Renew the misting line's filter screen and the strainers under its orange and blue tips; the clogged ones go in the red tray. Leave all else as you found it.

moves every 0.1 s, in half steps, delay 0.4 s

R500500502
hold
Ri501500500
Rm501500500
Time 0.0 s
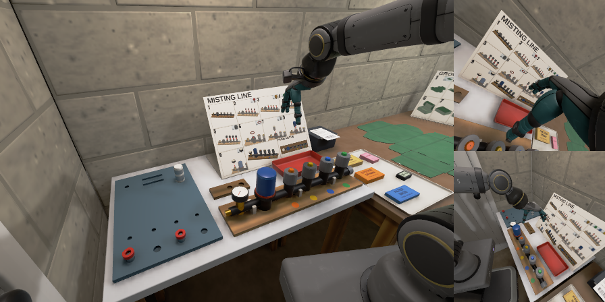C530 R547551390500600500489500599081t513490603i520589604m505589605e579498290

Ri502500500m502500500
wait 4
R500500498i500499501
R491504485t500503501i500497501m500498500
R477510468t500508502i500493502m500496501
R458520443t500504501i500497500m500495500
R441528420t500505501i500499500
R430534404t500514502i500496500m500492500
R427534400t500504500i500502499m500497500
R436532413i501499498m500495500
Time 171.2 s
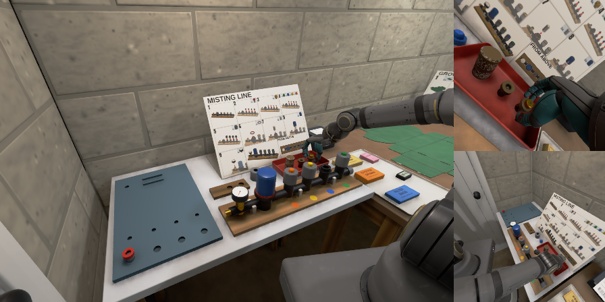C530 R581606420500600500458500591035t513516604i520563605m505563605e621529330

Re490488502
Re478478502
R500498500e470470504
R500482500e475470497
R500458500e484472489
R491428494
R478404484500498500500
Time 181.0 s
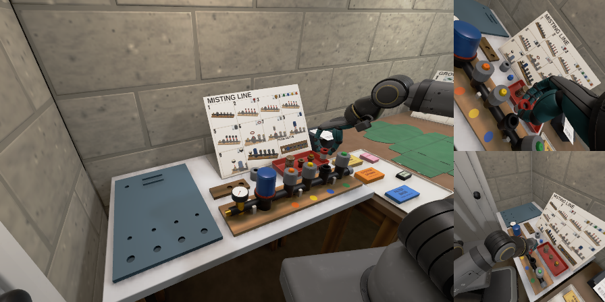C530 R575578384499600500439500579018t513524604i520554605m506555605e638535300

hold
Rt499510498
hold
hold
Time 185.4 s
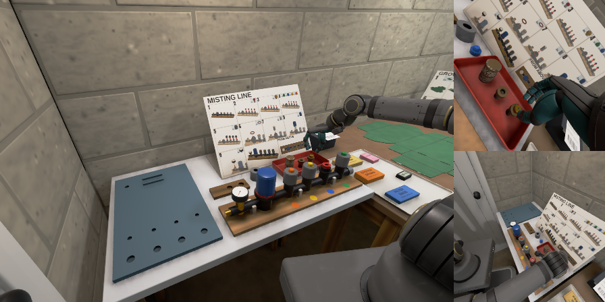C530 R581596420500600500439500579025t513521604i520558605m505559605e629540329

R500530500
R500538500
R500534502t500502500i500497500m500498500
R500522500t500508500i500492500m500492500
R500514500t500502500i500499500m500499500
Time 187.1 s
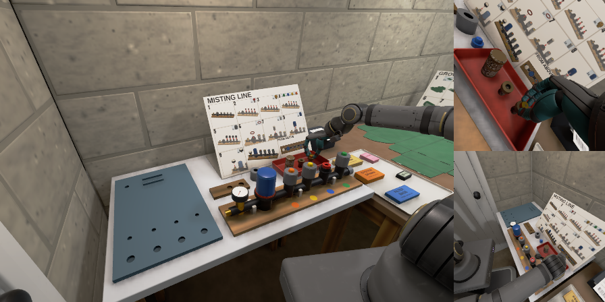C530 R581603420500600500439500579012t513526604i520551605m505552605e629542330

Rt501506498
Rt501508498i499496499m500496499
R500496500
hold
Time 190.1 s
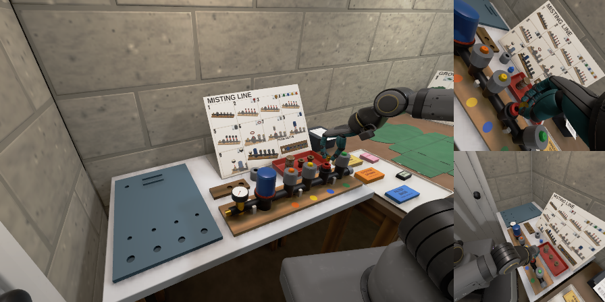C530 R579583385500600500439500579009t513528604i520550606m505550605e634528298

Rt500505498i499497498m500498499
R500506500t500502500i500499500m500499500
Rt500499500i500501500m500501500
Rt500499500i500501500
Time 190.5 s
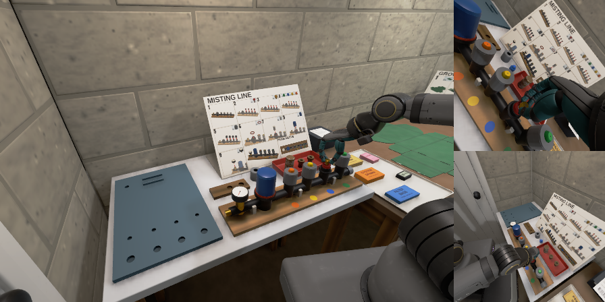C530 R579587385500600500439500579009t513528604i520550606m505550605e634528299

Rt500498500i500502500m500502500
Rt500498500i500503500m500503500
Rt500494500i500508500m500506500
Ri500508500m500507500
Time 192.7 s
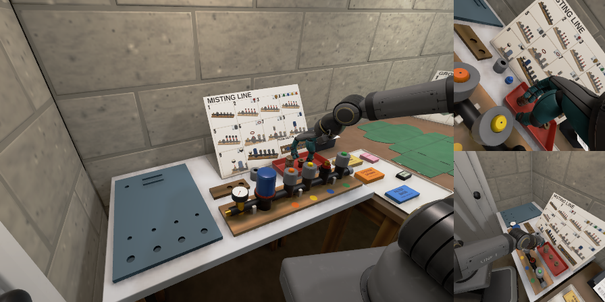C530 R559592395500600498447501585032t512517604i520562605m505562605e619517316

R471518516
R484510509502504500500
R491506506
hold
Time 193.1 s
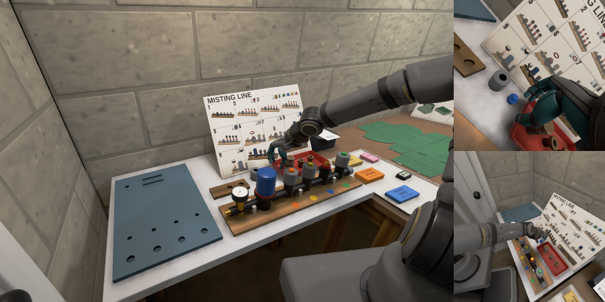C530 R543601403500600499455501589035t512515604i520563605m505563605e601514330

hold
R500500500
hold
hold
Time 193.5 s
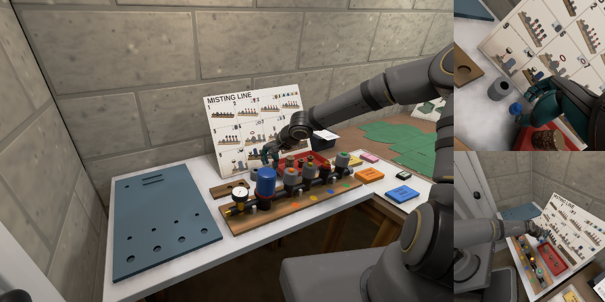C530 R538603405500600500457500590036t512515604i520563605m505564605e597515333

R502514500e504508509
R502526500e509516516
R502536500e511522522
R500536500e510524520
R500528500e509522516
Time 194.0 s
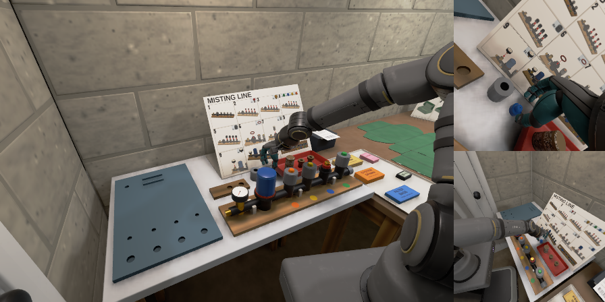C530 R538604405500600500457500591036t512515604i520563605m505564605e596515334

R500520500t501503500i500497500m500497500e511520514
R502512500t501509500i500491500m500492500e512516510
R502508500t501504500i500496500m500496500e514514507
Rt500506499i499497499m500498499e509510506
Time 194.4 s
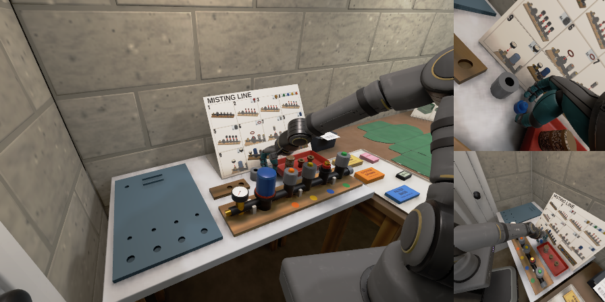C530 R538609405500600500457500590036t512515604i520563605m505564605e598517336

Rt500501500i500497500m500498500
Rt500504500i500495500m500495500
Rm500496500
Rt500499500i500499500
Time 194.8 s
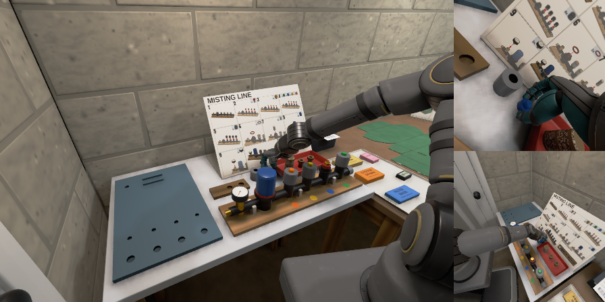C530 R538611405500600500458500591025t513521604i520557606m505558605e600520338

Rt500505499i499498499m500499499
R502490502t501510498i499496499m500497499
R504472499t501513496i499495498m500496498
R517448493
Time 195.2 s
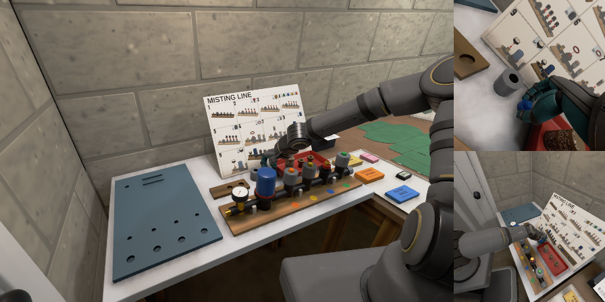C530 R538611405500600500457500591020t513522605i520554606m505555605e601521339

R537426482t501512497i499493498m500494498
R564416471t500511497
R584414461
R597420454
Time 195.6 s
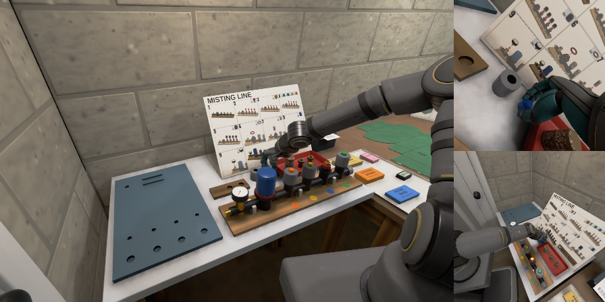C530 R539609405500600500457500591018t513524604i520554605m505555605e601520338

R602426449e581496392
R606432448e587516393
R610438448e589532391
R608448448e579540397
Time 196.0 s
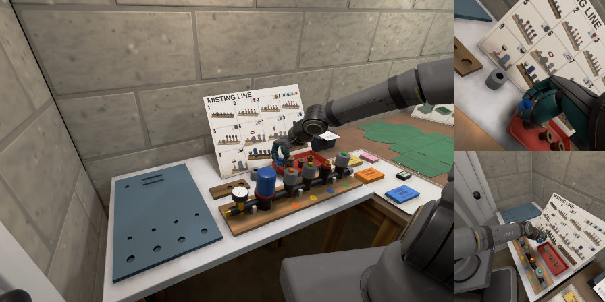C530 R548596400500600500458500591018t513524604i520554605m505555605e607514327

R597460454e566542410
R578476462e549538429
R556490475
R536500485
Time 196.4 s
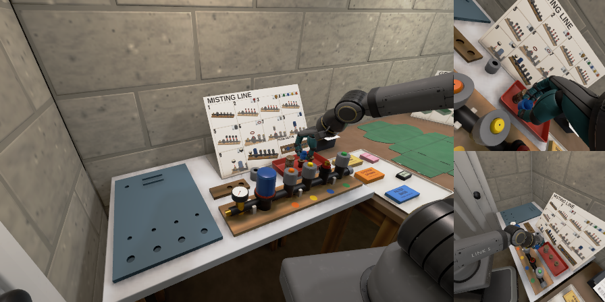C530 R565586392500600500458500591018t512524604i520554605m505555605e620515310

R519506492
hold
R504506499
hold
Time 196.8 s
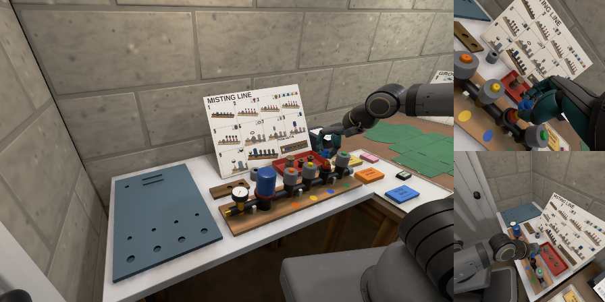C530 R578582386500600500457500590018t512524604i520554605m505555605e629521297

Rt502511497
hold
hold
R498512502
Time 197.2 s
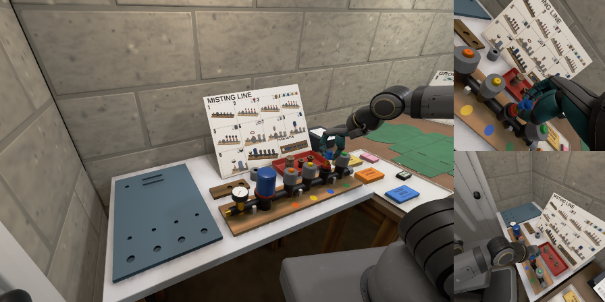C530 R579583385500600500457500590018t512524604i520554605m505555605e630522295

R496522503
R496528501
R496524501
R500518500500502500500
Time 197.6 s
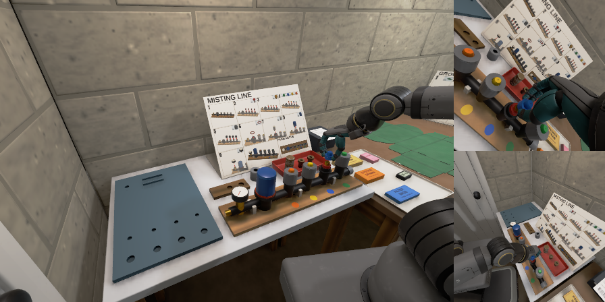C530 R579583385500600500457500590018t513524604i520554605m505555605e630522295

R500512502t501509498i499495499m500496499
Rt500503500i500498500m500499500
Rt500499500i500501500m500501500
Rt500499500i500501500m500501500
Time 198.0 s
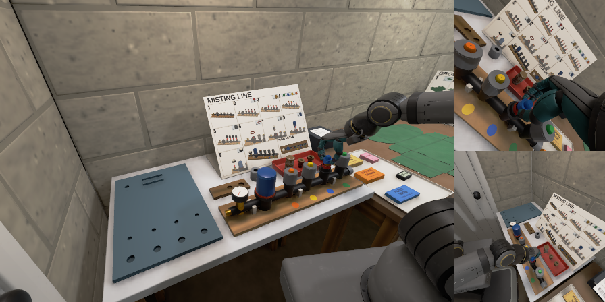C530 R579587385500600500457500590018t513524604i520554605m505555605e629521296

R500500500t500498500i500502500m500502500
Rt500498500i500503500m500503500
Rt500494500i500507500m500506500
Rt500494500i500507500m500506500
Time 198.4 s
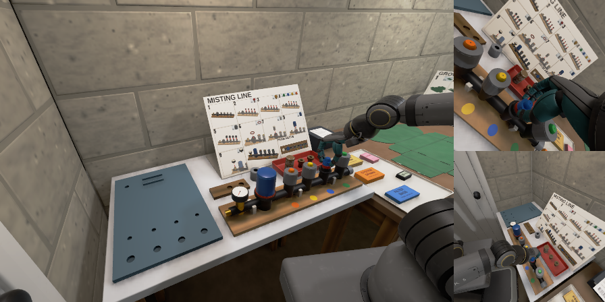C530 R579588386500600500458500591020t513522604i520555606m505556605e629521297

hold
hold
hold
hold
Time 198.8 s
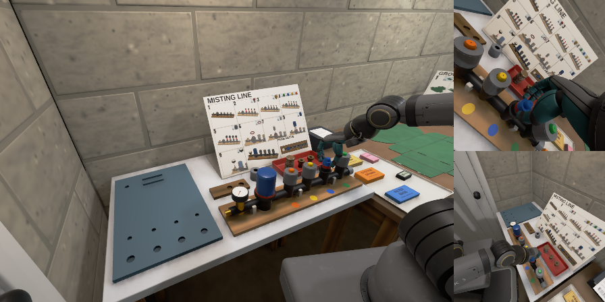C530 R579588385500600500458500591029t513519604i520560606m505560605e629521297

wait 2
R500478502
R495458503t500498500i500501500m500501500
R467444511500504500500e487488509
R432450519500508500500t500498500i500502500m500502500
R398474528500512500500t500498500i500502500m500502500
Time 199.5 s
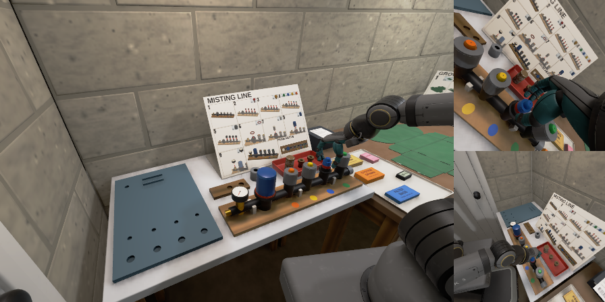C530 R579588385500600500458500591035t513516604i520563606m505563605e629521297

R374502535500516500500t500498500i500502500m500502500
R363528537500516500500t500497500i500503500m500503500e372424582
R359542538500518500500t500498500m500502500e356438586
R363550539500518502500t500497500i500503500m500503500e358460585
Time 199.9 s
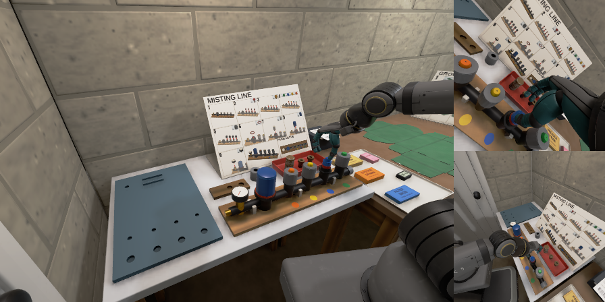C530 R573580387500600500460500592038t513514604i520565606m505565605e627519298

R367554539502518502500e372484586
R376556535502516502500t500497500i500502500m500502500
R388558532502514500500i500502500m500502500e429532596
R415554525502510500500e460542585
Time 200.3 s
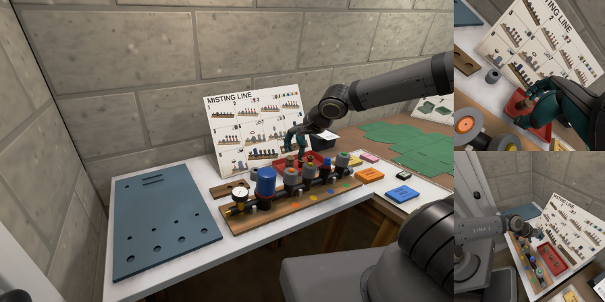C530 R551585393501600499469502595044t512511604i520567606m505568605e609507310

R444546517e483544569
R471534508502504500500e494532544
R487522505e499520527
R494512501e503512516
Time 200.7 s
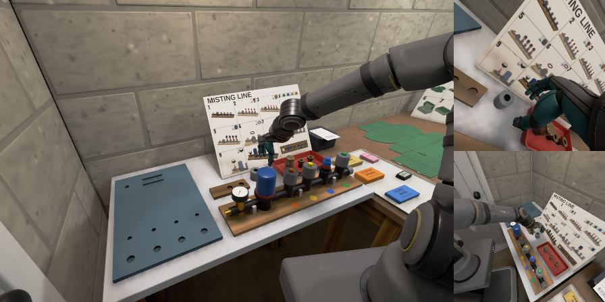C530 R532593398500600499478501597049t512509604i520570606m506570605e591507325

R498506502e506510511
Re507508507
hold
R500500500
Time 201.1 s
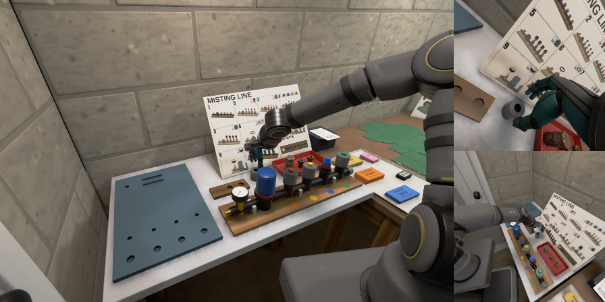C530 R526599400500600500480500598050t512508604i520570606m506571605e589513334

hold
hold
hold
R502514500
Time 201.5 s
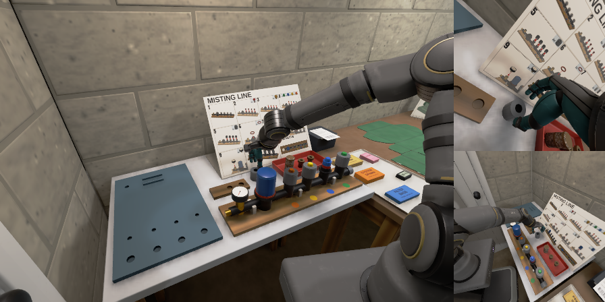C530 R526599400500600500480500598050t512508604i520570606m506571605e590514335

R502530500e505516517
R502542500e512528528
R502544502e512530530
R502536502e511528524
R502528500t500503500i500498500m500497500e510522518
R502518500t500509500i500492500m500492500
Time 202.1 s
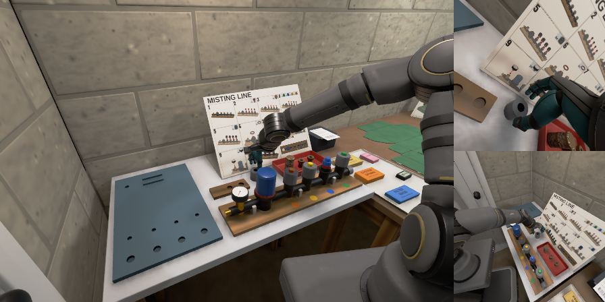C530 R526602400500600500480500598050t512508604i520570606m506571605e590515336

R502510500t500512500i500488500m500488500
Rt500512500i500488500m500489500
Rt501503499i499498499m500498499
Rt501509498i499497499m500498498
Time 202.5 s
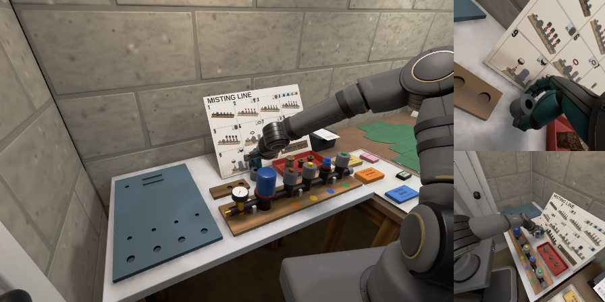C530 R526608400500600500480500598047t512509604i520569606m506569605e592520341

Rt502516496i499495498m500495497
Ri499493498
Rt501516496i499491498m500492498
R502490502t501515497
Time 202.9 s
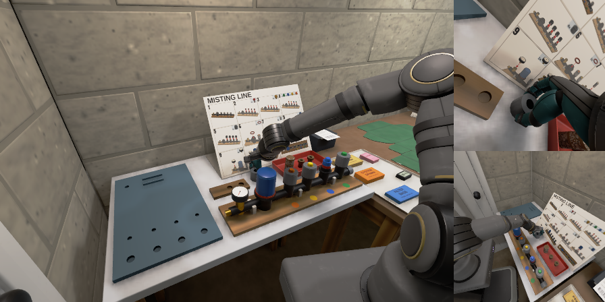C530 R526609400500600500480500598034t512515605i520562606m506562605e592521342

R502470500
R514444497
R533420491
R560408484
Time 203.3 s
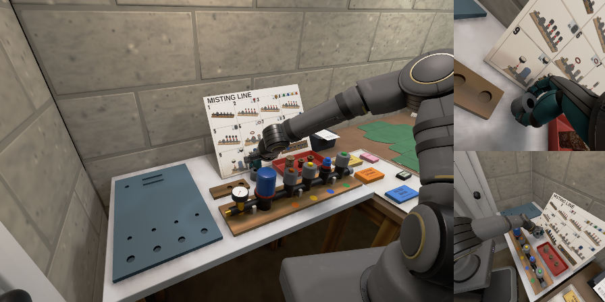C530 R526609400500600500480500598032t513518604i521562605m506562605e592521342

R581406478
R599414472500500500500
R608424470e569470395
R616432469e582492400
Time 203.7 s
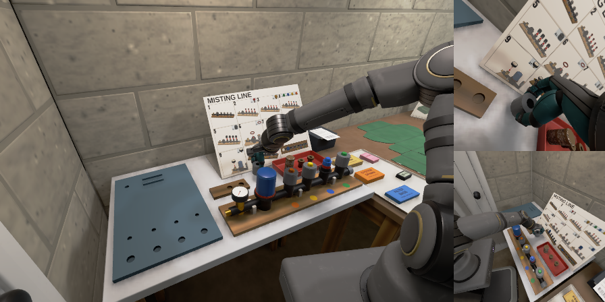C530 R529600399500600500480500598032t513517604i521562605m506562605e594517338

R622438468e594514406
R626446467e598530407
R628452467e596544410
R622462468e585550414
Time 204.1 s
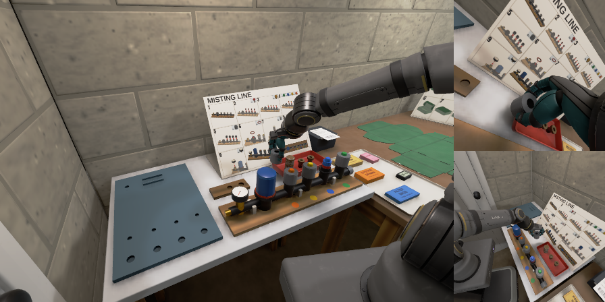C530 R544586395500600500480500598032t513517604i521562605m506561605e603509322

R608472470e570550423
R587486477
R562498484
R539506490
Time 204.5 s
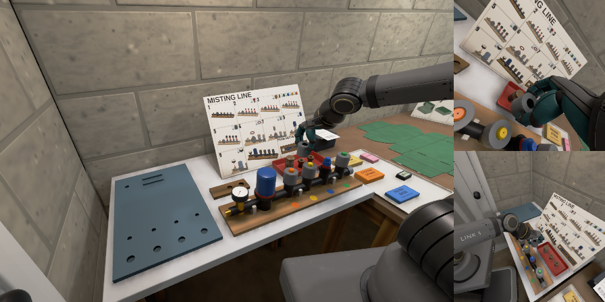C530 R564578390500600500480500598032t513517604i521562605m506561605e618512307

R522508496
R510506500
R504504501
R502504502
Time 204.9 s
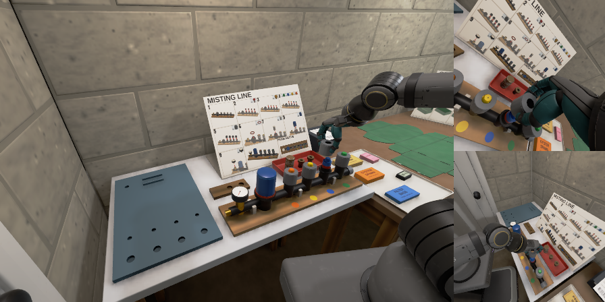C530 R577576386500600500480500598032t513517604i521562605m506561605e628519296

hold
hold
hold
R500514500t501519495i498490498m500491498
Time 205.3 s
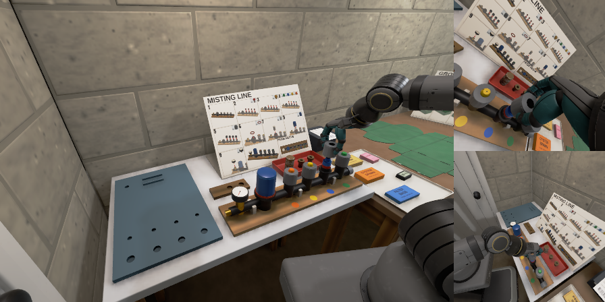C530 R579576385500600500480500598032t513517604i521562605m506561605e629520294

R500530500t502529491i498486497m499487496
R498546500t502530490i498485497m499486496e500498508
R498552502t503530489i498484496m500485495
R498552502t503530489m500485495
R500548502
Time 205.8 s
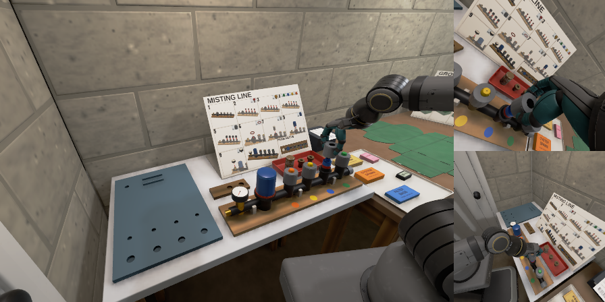C530 R579577385500600500480500598032t513517604i521561605m506561605e629520294

R500540500
R500532500
R500526500
R500522500
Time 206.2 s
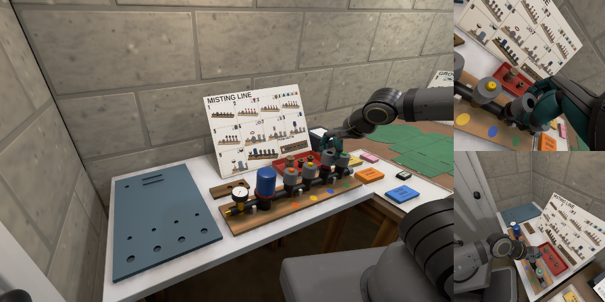C530 R579585386500600500480500598030t512518604i521561605m505561605e628520296

R500520500
hold
hold
hold
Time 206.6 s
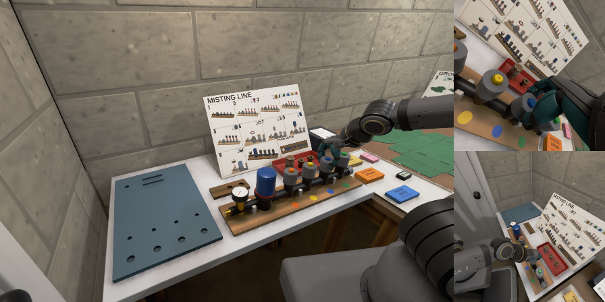C530 R579590386500600500480500598030t512518604i521561605m505561605e627518298

R502508500
R502502500
R502498500
R502496500
R502496500
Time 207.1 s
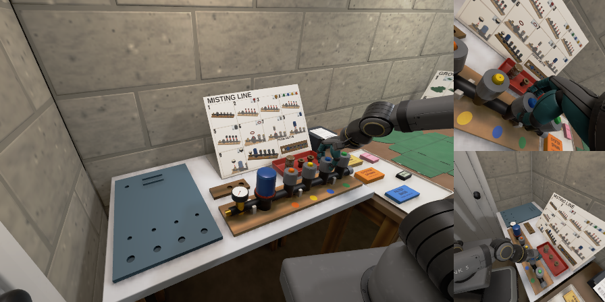C530 R579591386500600501480499598030t511518604i521561605m505561605e626518298

R502496500
hold
R500496500
hold
